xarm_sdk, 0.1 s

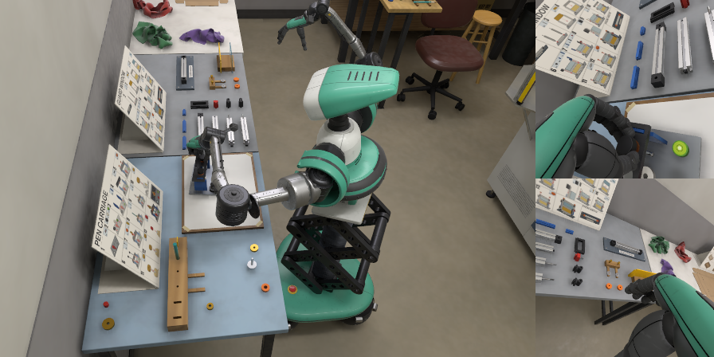R 404 -459 329, 0 1 -100, 100 0 0, 96, tips 15 -12 123, 21 106 124, 4 106 125, -13 107 122, -28 104 102. L 537 119 97, -1 0 -100, -89 45 1, 17, tips 16 -31 124, 24 -63 125, 6 -64 125, -9 -40 59, -21 -39 54. Base. Camera -90 1158 1286, 22 -64 -73, -92 -38 6
right.set_servo_cartesian([403.9, -458.8, 328.9, -179.7, -0.4, 90.1])
right.set_gripper_position(850)
right.move_thumb(15.0, -12.0, 123.1)
right.move_index(21.1, 105.7, 124.2)
right.move_middle(4.0, 106.3, 125.3)
right.move_ring(-12.5, 106.7, 121.6)
right.move_little(-28.1, 104.4, 102.2)
left.set_servo_cartesian([537.1, 118.9, 97.5, 179.6, 0.0, -116.7])
left.set_gripper_position(151)
left.move_thumb(16.0, -31.2, 124.0)
left.move_index(23.8, -63.0, 125.1)
left.move_middle(5.5, -63.5, 125.4)
left.move_ring(-9.4, -40.3, 59.1)
left.move_little(-20.9, -39.3, 53.8)
base.move(0.0, 0.0, 0.0)

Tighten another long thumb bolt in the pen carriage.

right.set_servo_cartesian([403.8, -459.1, 328.8, -179.7, -0.4, 90.0])
left.set_servo_cartesian([537.9, 118.3, 98.1, 180.2, -0.3, -140.7])
left.set_gripper_position(18)
left.move_thumb(16.9, -45.2, 119.9)
left.move_index(22.4, -56.2, 123.0)
left.move_middle(5.5, -55.9, 122.3)
left.move_ring(-10.0, -40.9, 57.4)
left.move_little(-20.8, -40.2, 52.3)
base.move(-0.1, 0.0, 0.0)
